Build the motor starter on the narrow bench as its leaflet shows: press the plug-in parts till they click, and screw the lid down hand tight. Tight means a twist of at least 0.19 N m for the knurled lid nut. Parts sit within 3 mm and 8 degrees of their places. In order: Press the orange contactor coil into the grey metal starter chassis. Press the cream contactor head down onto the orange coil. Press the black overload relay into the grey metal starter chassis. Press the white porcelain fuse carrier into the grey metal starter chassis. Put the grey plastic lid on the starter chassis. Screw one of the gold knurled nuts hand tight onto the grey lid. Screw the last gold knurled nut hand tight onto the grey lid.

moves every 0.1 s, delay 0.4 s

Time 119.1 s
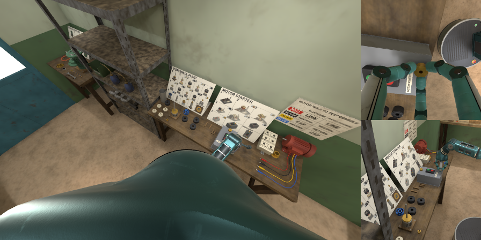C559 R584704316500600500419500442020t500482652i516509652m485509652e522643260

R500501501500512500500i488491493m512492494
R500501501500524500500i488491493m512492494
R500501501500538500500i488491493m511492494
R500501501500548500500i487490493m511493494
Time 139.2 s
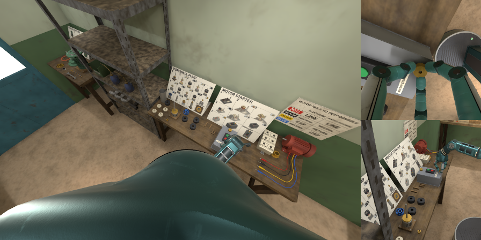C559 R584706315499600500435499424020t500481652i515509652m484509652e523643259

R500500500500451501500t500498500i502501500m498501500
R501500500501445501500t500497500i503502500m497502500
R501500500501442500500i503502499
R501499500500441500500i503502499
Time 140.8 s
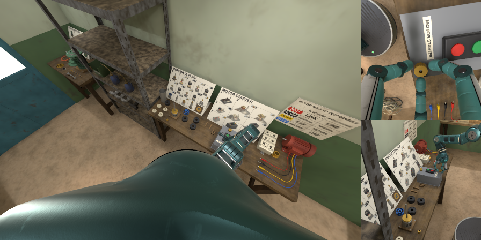C559 R584706315504600503590495542032t500476653i521512652m479512652e551621282

R500501500498441499500
R500500501498440498500
R499500501498441498500
R499501500499441498500
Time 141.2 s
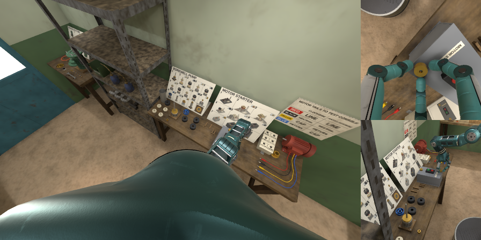C559 R584705315500600505525495597032t500476653i521512652m479512652e546623285

R500501500500441499500
R500500500501441499500
R500500500501442499500
R500500500501445499500
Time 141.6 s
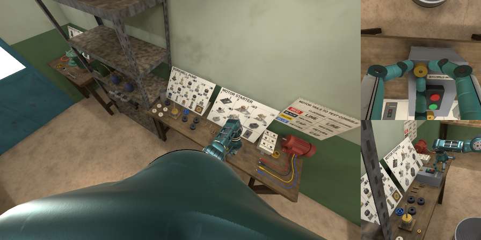C559 R584706316498600501441498581032t500476653i521512652m479512652e534632279

R500500500502450500500
R501500500502458500500
R501500500502468500500
R501500500501483499500
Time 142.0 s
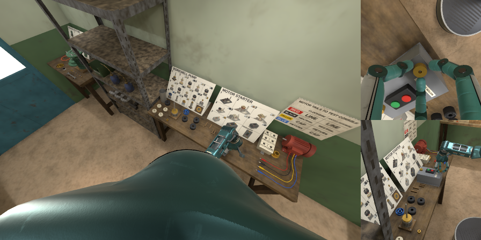C559 R584706315499600499400499506032t500476653i521512652m479512652e525640267

hold
hold
Rt500501500
R499500500500501501500t500506500i496498500m504498500
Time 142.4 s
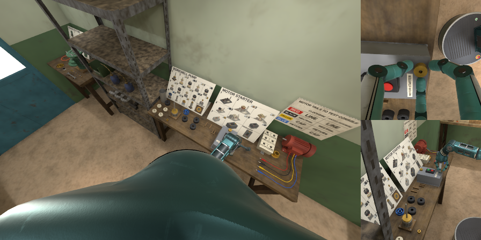C559 R584706316499600499413499450032t500476653i521512652m479512652e523643260

R499500500500502501500
R500500500500502500500t500506500m504498500
R500500500500503500500t500501499i496498500m504498500
R499500500500508500500t500500499i496498500m501500500
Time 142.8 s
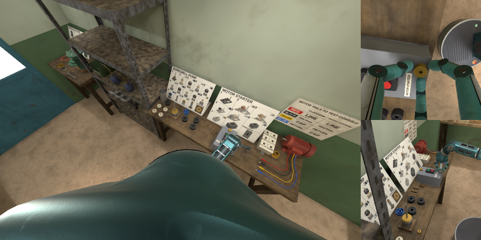C559 R584706315500600500418500442032t500476653i521512652m480512652e522643260

R499500500500514500500
R500500500500528500500t500504499i498499499m503498499
R500500500500542500500t500508497i494496496m508495496
R500500501499550500500t500511496i491495495m511493494
